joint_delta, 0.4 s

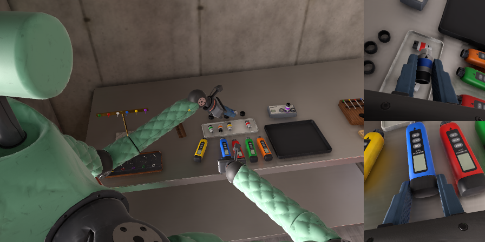R joints 56 26 -96 91 10 -24 -123, 773 122 31, 52 64 -56, 78 -63 0, 34. L joints 23 18 -12 86 -140 54 -21, 949 255 116, 71 -37 -60, -47 -88 0, 20. Torso joints 926. Camera 29 -465 1085, 49 58 -66, 73 -68 -6

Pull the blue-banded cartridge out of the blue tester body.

R491496502490490505502514 L519443511428395446555480
